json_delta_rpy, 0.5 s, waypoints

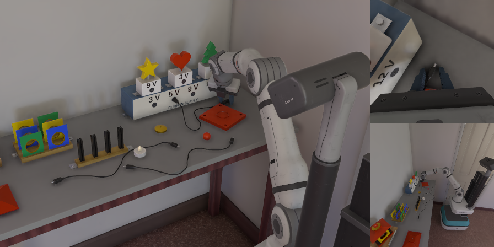R 692 -317 752, 22 -39 -90, -87 -49 0, 32. Camera -496 824 1696, 66 -52 -54, -61 -79 2

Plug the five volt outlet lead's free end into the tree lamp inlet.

{"arm": {"position": {"x": 0.0, "y": -0.3, "z": -1.0}, "rotation": {"roll": 0.0, "pitch": 0.2, "yaw": 0.0}, "grip": 0.00}}
